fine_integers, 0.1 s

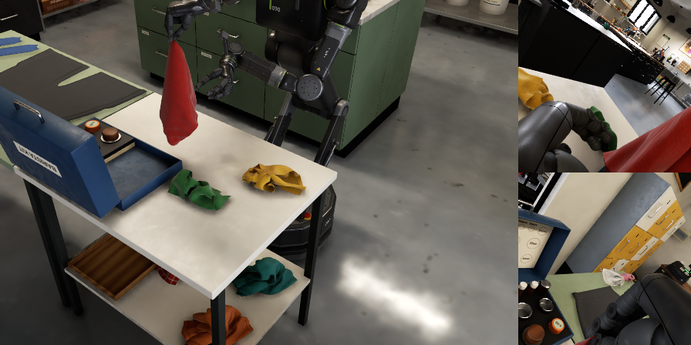R 588 -69 403, 19 -28 -94, 54 -77 34, 0, tips 18 44 124, 25 50 126, 6 42 123, -10 43 56, -22 42 51. L 489 -34 194, 93 -26 -28, -27 -96 -1, 56, tips 15 -12 124, 23 -82 126, 6 -82 125, -10 -40 66, -21 -39 60. Base. Camera 1643 998 1044, -65 -45 -61, -59 81 3
58789,-6859,40302,26730,8444,1457,0,1751,4358,12424,2521,4969,12557,566,4202,12313,-1047,4274,5591,-2195,4209,5086,48897,-3420,19421,23684,-3334,17879,5556,1500,-1159,12437,2339,-8219,12558,620,-8211,12523,-995,-4015,6638,-2102,-3916,5977,0,0,0

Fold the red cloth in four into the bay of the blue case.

58780,-6859,40315,26720,8437,1458,0,2158,8371,9920,1664,2750,11451,305,2756,11245,-1069,4306,5570,-2132,4130,5111,49275,-3733,19333,23712,-2855,18161,5584,1506,-1136,12436,2336,-8238,12558,616,-8218,12520,-1007,-4091,6592,-2153,-3920,5986,4,0,-3
